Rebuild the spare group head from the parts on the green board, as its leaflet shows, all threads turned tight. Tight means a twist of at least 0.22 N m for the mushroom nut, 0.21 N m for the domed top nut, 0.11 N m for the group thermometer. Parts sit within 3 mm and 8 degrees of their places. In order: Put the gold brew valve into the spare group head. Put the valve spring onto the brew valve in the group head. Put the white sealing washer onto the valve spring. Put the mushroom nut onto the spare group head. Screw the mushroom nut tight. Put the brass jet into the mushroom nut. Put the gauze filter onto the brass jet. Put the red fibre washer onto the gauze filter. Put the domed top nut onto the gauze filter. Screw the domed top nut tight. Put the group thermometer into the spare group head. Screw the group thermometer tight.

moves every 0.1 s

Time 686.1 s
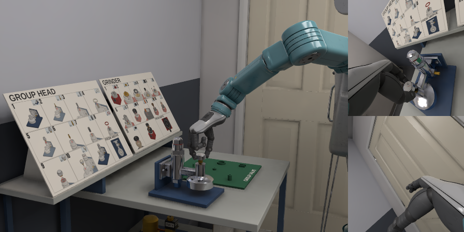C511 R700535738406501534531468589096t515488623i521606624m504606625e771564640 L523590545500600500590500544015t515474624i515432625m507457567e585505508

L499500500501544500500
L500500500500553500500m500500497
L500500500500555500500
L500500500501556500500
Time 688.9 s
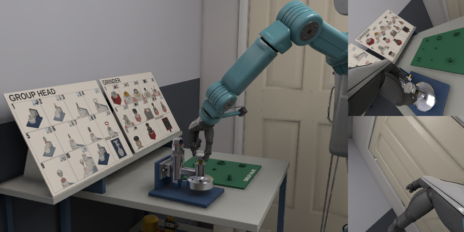C511 R700535738406501534531468589096t515488623i521606624m504606625e771564640 L523590545500600501565501424025t515481625i515425625m506457574e583492515

L500500498499445500500
L500500499499446500500
L500501499499446500500
L500500499500446500500e496513498
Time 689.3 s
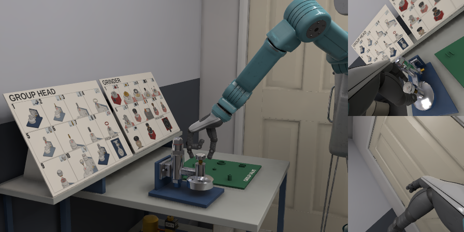C511 R700535737406501534531468589096t515488623i521606624m504606625e771564640 L523590545500600501600500494025t515481625i515425625m506457574e587490512

L499500499499446500500
L499500500499448500500
L500500499499458500500
L500500497499467500500e492534499
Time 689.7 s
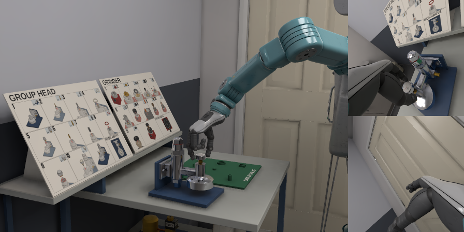C511 R700535737406501534531468589096t515488623i521606624m504606625e771564640 L523590545500600501581500558025t515481625i515425625m506457574e583503510

L500500496499472500500e487510512
L500500498499473500500t500496500i500503500e482490524
L499499501499469500500t500494500i500505500
L499499502500465500500i500505500
